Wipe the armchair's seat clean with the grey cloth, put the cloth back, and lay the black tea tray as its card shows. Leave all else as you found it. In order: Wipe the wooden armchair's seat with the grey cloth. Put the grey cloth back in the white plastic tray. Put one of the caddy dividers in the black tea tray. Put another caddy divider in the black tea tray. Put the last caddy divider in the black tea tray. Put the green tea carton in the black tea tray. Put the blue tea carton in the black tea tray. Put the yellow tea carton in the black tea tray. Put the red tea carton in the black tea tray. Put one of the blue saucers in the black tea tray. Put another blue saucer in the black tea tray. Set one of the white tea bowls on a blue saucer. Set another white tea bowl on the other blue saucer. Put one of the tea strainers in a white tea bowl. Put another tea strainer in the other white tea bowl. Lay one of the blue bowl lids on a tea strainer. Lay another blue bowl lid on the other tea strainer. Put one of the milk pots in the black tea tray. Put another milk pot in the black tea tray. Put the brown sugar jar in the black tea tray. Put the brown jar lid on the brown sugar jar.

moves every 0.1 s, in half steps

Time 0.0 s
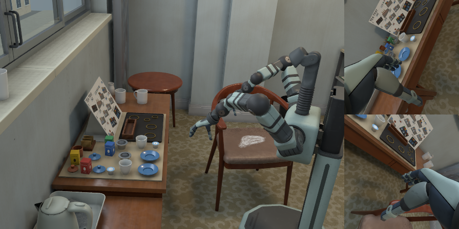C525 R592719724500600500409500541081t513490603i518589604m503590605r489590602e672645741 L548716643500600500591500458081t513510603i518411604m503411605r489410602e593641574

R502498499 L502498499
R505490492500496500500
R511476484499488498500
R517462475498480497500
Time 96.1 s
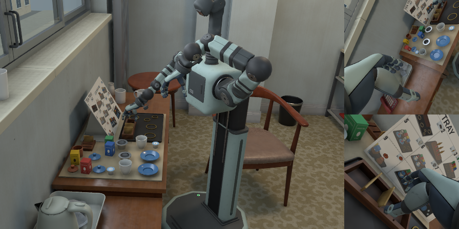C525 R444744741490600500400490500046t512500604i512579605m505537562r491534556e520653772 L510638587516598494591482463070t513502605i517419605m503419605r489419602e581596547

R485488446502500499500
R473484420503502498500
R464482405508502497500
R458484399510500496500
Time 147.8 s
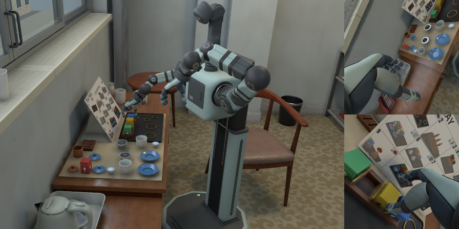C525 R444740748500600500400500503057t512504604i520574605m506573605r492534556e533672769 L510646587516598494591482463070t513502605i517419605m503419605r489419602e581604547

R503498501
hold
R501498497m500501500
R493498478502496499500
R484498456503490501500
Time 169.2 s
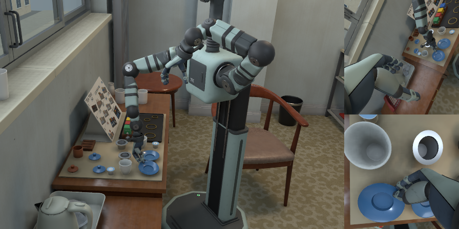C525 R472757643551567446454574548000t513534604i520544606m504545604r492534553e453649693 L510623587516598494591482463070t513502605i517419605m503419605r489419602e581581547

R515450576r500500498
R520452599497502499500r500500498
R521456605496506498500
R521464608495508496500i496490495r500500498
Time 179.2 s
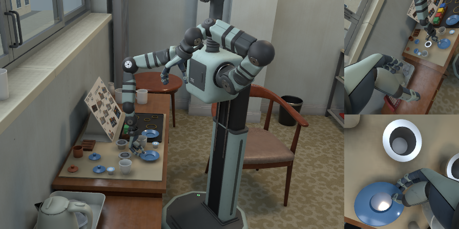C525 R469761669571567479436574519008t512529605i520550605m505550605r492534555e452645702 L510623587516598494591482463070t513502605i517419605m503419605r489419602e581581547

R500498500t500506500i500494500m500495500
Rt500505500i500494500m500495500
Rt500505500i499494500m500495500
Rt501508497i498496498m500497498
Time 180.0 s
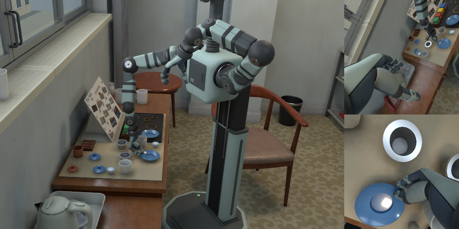C525 R469761668571567479436574519000t512535604i520545605m505546605r492534553e452645702 L510623587516598494591482463070t513502605i517419605m503419605r489419602e581581547

R502466506500504500500r500500498
R505444523499514498500r500500498
R511432552499524498500
R517436576500532496500t503524489i496492496r500500498
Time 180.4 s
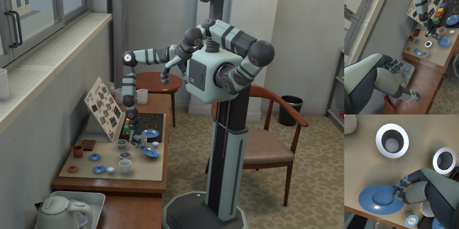C525 R470753671570566474438575523000t513533604i521543605m508545605r492534551e451637711 L510624587516598494591482463070t513502605i517419605m503419605r489419602e581581547

R522448588498536497500
R522462590498538497500r500500498
R522472588497538495500
R520480584497538495500
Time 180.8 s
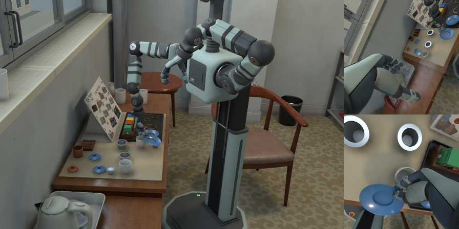C525 R473742691561564454449577539000t513534604i519544605m508545605r492534549e459629736 L510623587516598494591482463070t513502605i517419605m503419605r489419602e581581547

R521486582498538497500i498490496r500501499
R520490580498538497500e594506604
R519492578496536498500e618526605
R521496574496536498500t504524489i498491496m496489494r500501499e644542596
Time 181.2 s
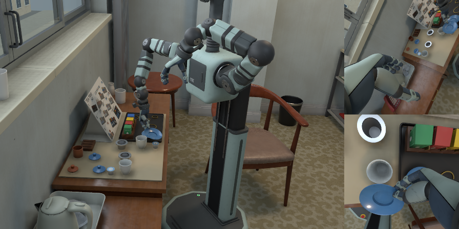C525 R476740708548562438463578549000t513534604i520544605m508545605r492535548e479631758 L509623587516598494591482463070t513502605i517419605m503419605r489419602e581581547

R522498572496536498500e646548574
R520500573496538498500
R520500580496538498500m503493497r499501500
R517502579497538499500
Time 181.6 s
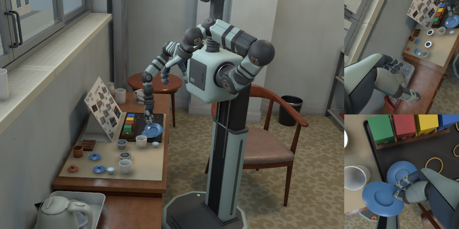C525 R479740724530559425478580555000t513533605i521544605m502543604r492536547e506638770 L510623587516598494591482463070t513502605i517419605m503419605r489419602e581581547

R517504579497538499500
R515508580497538499500t502524489m501491496
R515512583497538499500
R516516585496538500500
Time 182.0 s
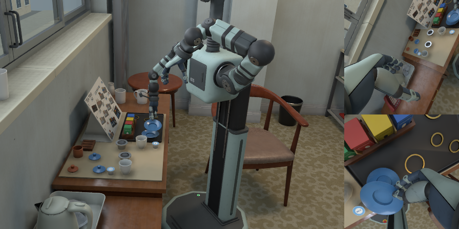C525 R480741738511558419492581557000t514534605i521545605m506544605r491536547e520638772 L510623587516598494591482463070t513502605i517419605m503419605r489419602e581581547

R514520586496538500500
R512526590497538499500i496489495m498490494
R510534591498536501500
R509540577498530501500
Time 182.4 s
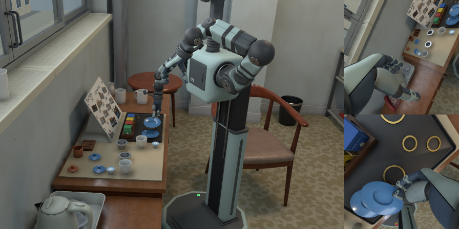C525 R482746757489556418508583555000t514534605i521544605m505544605r491536547e524642771 L510623587516598494591482463070t513502605i517419605m503419605r489419602e581581547

R505540553498522501500
R501530528498514501500
R502516511
Rt501523489m500492496
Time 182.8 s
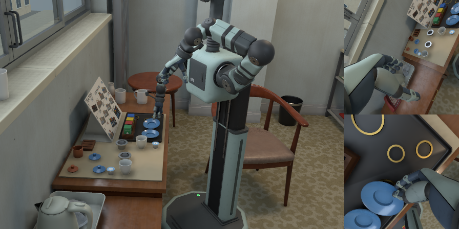C525 R482753767477554419515584552000t514534605i521544605m504544605r491536547e523649770 L510623587516598493591482463070t513502605i517419605m503419605r489419602e581581547

hold
hold
hold
hold
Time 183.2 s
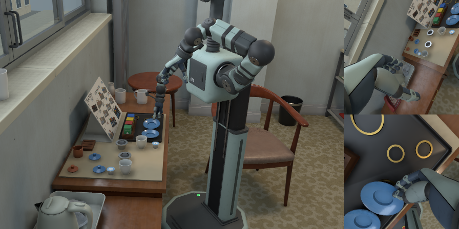C525 R482754767477554419515584552000t513534605i521544605m505544605r491536547e523649770 L510623587516598494591482463070t513502605i517419605m503419605r489419602e581581547

R501498497
R502498496
hold
hold
hold
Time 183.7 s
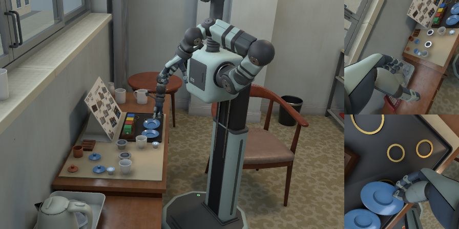C525 R482754767477554419515584552000t513534605i521544605m505544605r491536547e523649770 L510623587516598494591482463070t513502605i517419605m503419605r489419602e581581547

R499500506497500499500
R498502511493502500500
R496508509
R499514503
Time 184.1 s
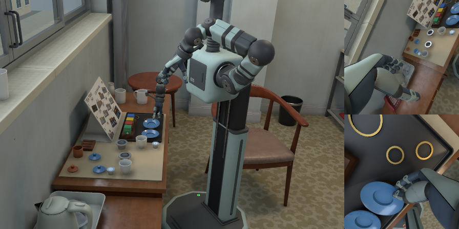C525 R482755769476552418516586549000t513534605i521544605m505544605r491536547e521651769 L510623587516598493591482463070t513502605i517419605m503419605r489419602e581581547

R502512499
R502504499
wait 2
Rt500512495i498495498m500496498
Rt501500500i500499500m500499500
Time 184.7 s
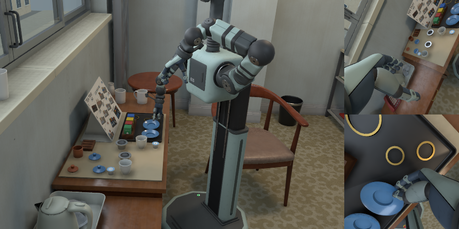C525 R482756769476552418516585549000t513533605i521545605m505545605r491536547e520652769 L510623587516598493591482463070t513502605i517419605m503419605r489419602e581581547

Rt500499500i500501500m500501500
hold
Rt500500499i500501500m500501500
Ri500501500m500501500
Rt500496500i500505500m500505500
Rt499494499i499508499m500508499r500499504
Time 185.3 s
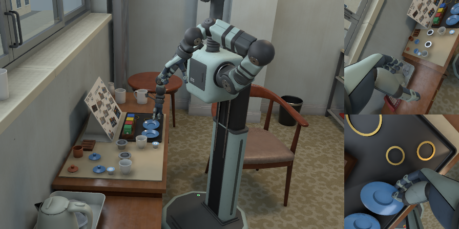C525 R482756768476552418516586549004t514531604i521547606m505547605r491536547e520652768 L510623587516598494591482463070t513502605i517419605m503419605r489419602e581581547

Rt499495500i499506500m500507500r501498505
Ri499502500m500503500r501498506
Rr500499504
Rr500499503
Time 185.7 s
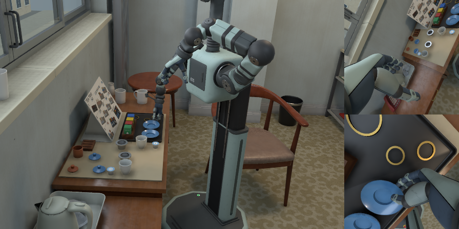C525 R482756768476552418516586549015t513526604i520553606m505553605r492534552e520652768 L510623587516598494591482463070t513502605i517419605m503419605r489419602e581581547

R503500505t500501500m500499500r500500502
R505506516
R506502525r500500501
R508490528
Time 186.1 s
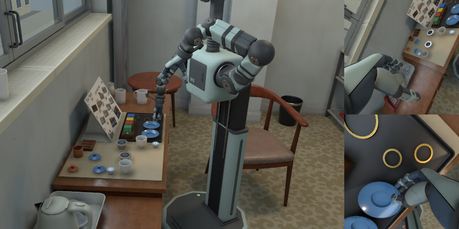C525 R482757771476552418516586549013t513527604i520552605m505552605r492534555e518653768 L510623587516598494591482463070t513502605i517419605m503419605r489419602e581581547

R510474524
R509460514
R504464507
R501480502
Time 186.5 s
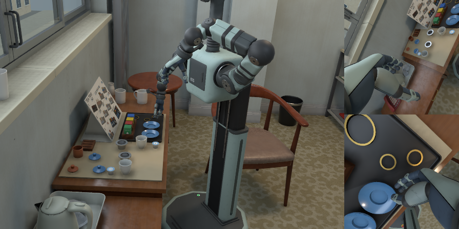C525 R484751775476552418516585550013t513527604i520552605m505552605r492534555e520648770 L510623587516598493591482463070t513502605i517419605m503419605r489419602e581581547

hold
R502498499
hold
R501492490502496499500t500496500i500504500m500503500e510496501
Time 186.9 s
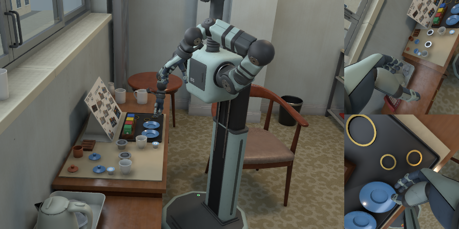C525 R483750775476552418516586549013t513527604i520552605m505552605r492534555e520647770 L510623587516598494591482463070t513502605i517419605m503419605r489419602e581581547

R496478472504490500500t500493500i500507500m500507500
R489466448509482499500t500490500i500510500m500510500
R482462426511474498500t500488500i500511500m500511500
R477464415513468499500t500488500i500512500m500512500
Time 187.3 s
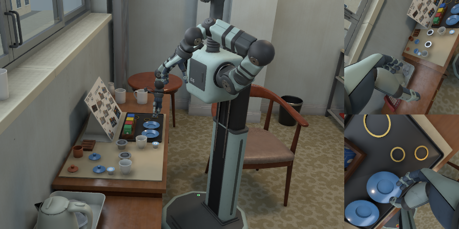C525 R482746768484556418512583554028t513519604i520560605m505560605r492534555e523641772 L510623587516598493591482463070t513502605i517419605m503419605r489419602e581581547

R477470415513464499500t500488500i500512500m500512500
R478474417514464500500t500488500i500512500m500512500
R478480420514466500500t500488500i500511500m500512500
R480482423515466502500t500488500i500511500m500511500
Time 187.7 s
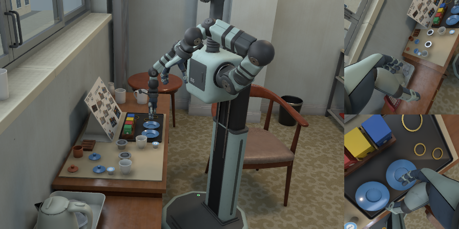C525 R478740750504564423497577564056t512505605i520574606m505574605r492534555e518636772 L510623587516598493591482463070t513502605i517419605m503419605r489419602e581581547

R482486426514466503500t500491500i500508500m500508500
R483488428514466503500
R481490429514464503500
R482490431515464505500
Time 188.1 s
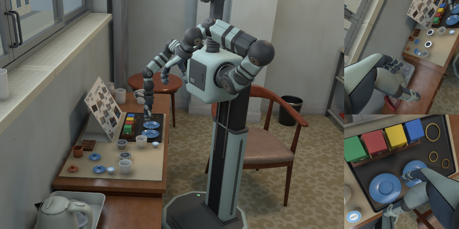C525 R474738735521572434479569569077t512495605i520584606m505584605r492534555e507635771 L510623587516598493591482463070t513502605i517419605m503419605r489419602e581581547

R483492432513466506500
R484494434511466507500
R484496434513466509500
R484496434513466509500
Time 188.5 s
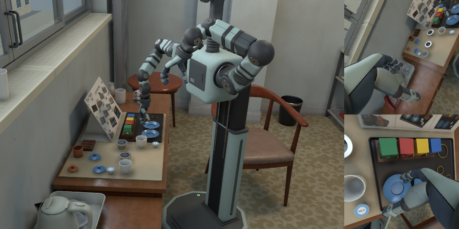C525 R471737720534580450456560567077t512495605i520584606m505584605r492534555e490633765 L510623587516598493591482463070t513502605i517419605m503419605r489419602e581581547

R484496434513466509500
R484498437512466511500
R486498436510466512500
R486500436509466511500
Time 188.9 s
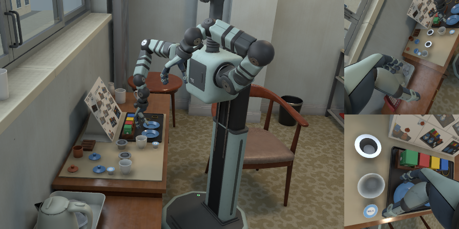C525 R467737706538586466436551558077t512495605i520584606m505584605r492534555e471631751 L509623587516598494591482463070t513502605i517419605m503419605r489419602e581581547

R487500435509464511500
R486500436509464514500
R487502435509466514500
R487502435506466513500
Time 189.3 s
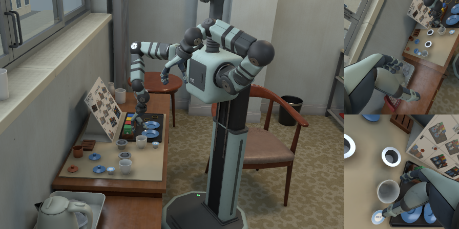C525 R465738695537591480421542544077t512495605i520584606m505584605r492534555e458632732 L510623587516598494591482463070t513502605i517419605m503419605r489419602e581581547

R487502435506466513500
R486504436505466516500
R486504436505466516500
R486504433502464515500
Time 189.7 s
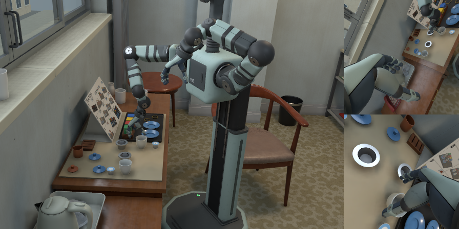C525 R462739679530595493408531522077t512495605i520584606m505584605r492534555e451634714 L510623587516598494591482463070t513502605i517419605m503419605r489419602e581581547

R486504433502464515500
R487506430501466516500
R487508430500466514500
R485508427500466514500
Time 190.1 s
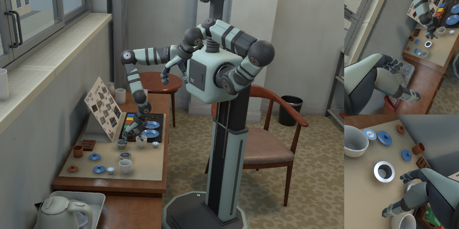C525 R459740667522598500402522501077t512495605i520584606m505584605r492534555e450636700 L510623587516598494591482463070t513502605i517419605m503419605r489419602e581581547

R484508425498466515500
R485508424498464515500
R483508421495464515500
R483508416495466515500
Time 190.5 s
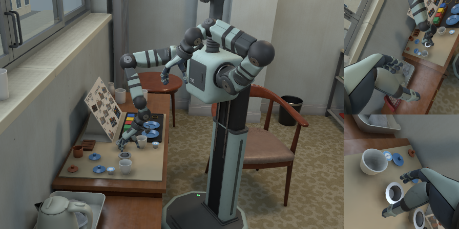C525 R455742651511599503404511476077t512495605i520584606m505584605r492534555e451637688 L510623587516598494591482463070t513502605i517419605m503419605r489419602e581581547

R482508412494468513500
R485508420495472510500e512506455
R486504436495478508500e510506468
R492502460497486507500
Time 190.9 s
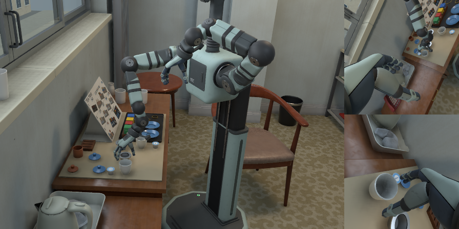C525 R451744632501600501411502454077t512495605i520584606m505584605r492534555e453638678 L510623587516598494591482463070t513502605i517419605m503419605r489419602e581581547

R497500483
hold
hold
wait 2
R500500504
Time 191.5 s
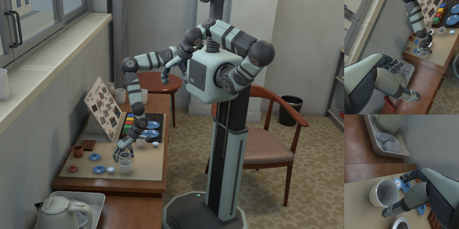C525 R451744630500600500412500452077t512495605i520584606m505584605r492534555e454638677 L510623587516598494591482463070t513502605i517419605m503419605r489419602e581581547

hold
hold
R502498503
hold
